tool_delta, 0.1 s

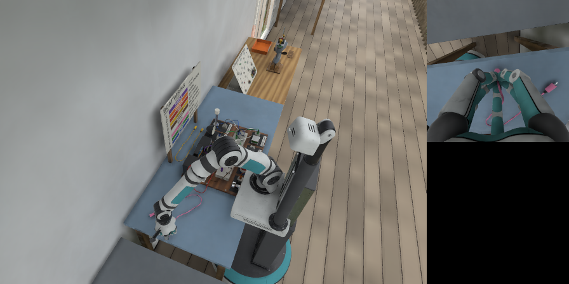R -182 1347 539, 0 100 -2, -12 2 99, 2, tips 0 -9 145, 8 -3 145, 6 7 145, -7 6 145, -9 -3 144. Base. Camera 2196, 3 76 65, 100 -4 0

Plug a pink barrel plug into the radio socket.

R499499504500500500498t500503498i494502497m496497497r505496497l506502496 B500500500
